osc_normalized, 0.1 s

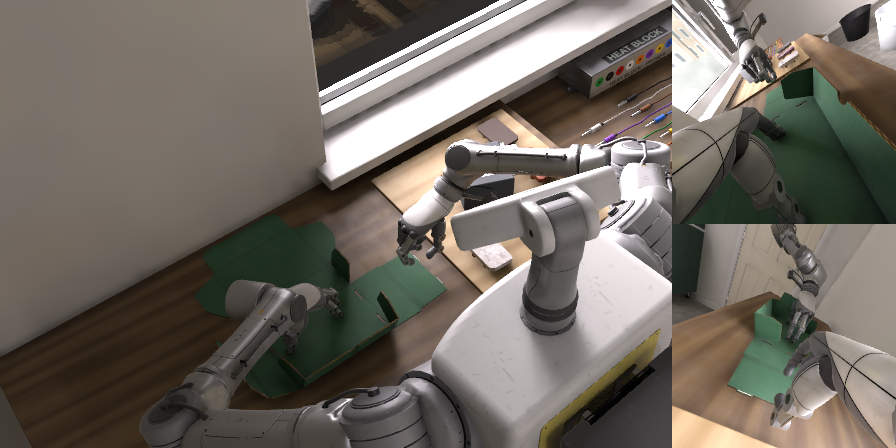R 559 -233 816, -10 23 -97, 17 96 21, 17, tips 16 27 122, 18 74 123, 7 47 80, -11 44 72. L 579 29 796, -1 -4 -100, -14 99 -4, 104, tips 8 13 132, 25 -111 135, 7 -113 135, -11 -44 71. Base. Camera -392 584 2383, 55 -36 -75, -62 -78 -8

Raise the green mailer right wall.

[-0.005, 0.001, -0.035, 0.000, 0.000, 0.000, 0.68, 0.000, 0.000, 0.000, 0.000, 0.000, 0.000, 0.000, 0.000, 0.000, 0.000, 0.000, 0.000, 0.001, 0.002, 0.000, 0.000, 0.000, 0.000, -0.81, 0.000, 0.000, 0.000, 0.000, 0.000, 0.000, 0.000, 0.000, 0.000, 0.000, 0.000, 0.000, 0.000, 0.000, 0.000]
